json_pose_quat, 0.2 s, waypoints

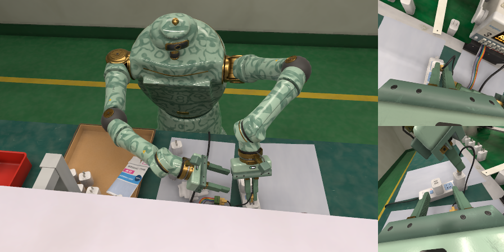R 683 221 846, -4 92 -40, 100 4 -1, 56. L 740 301 861, 47 10 -87, 21 -98 0, 8. Camera 1291 222 1776, -66 -12 -74, -12 99 -4
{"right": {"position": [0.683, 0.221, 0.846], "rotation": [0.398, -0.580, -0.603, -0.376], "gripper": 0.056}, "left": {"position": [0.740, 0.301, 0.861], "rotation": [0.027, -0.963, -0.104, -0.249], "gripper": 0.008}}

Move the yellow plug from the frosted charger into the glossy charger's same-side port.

{"right": {"rotation": [0.397, -0.580, -0.603, -0.377]}, "left": {"position": [0.740, 0.301, 0.857], "rotation": [0.032, -0.962, -0.103, -0.249], "gripper": 0.000}}
